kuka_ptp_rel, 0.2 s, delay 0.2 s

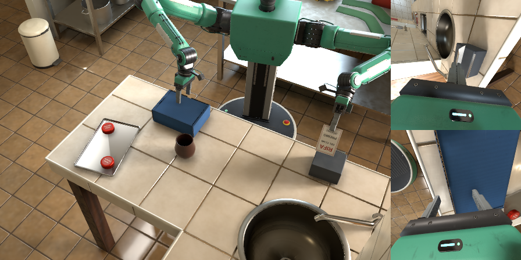R joints -42 132 45 115 103 -67 -22, 554 -279 75, 22 -5 -97, 95 -21 22, 81. L joints 128 74 -119 114 -114 45 -47, 655 388 162, 83 -14 -54, -53 9 -84, 0. Torso joints 543. Base. Camera 1840 201 1404, -62 -21 -75, -29 96 -2

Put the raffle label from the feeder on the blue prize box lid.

R: PTP_REL {A1 1.53, A2 0.09, A3 0.63, A4 -0.75, A5 1.82, A6 -1.70, A7 -1.15}
R: GRIP(80.4)
L: PTP_REL {A1 -1.29, A2 -6.39, A3 1.42, A4 2.56, A5 -4.09, A6 3.18, A7 9.79}
L: GRIP(0.0)
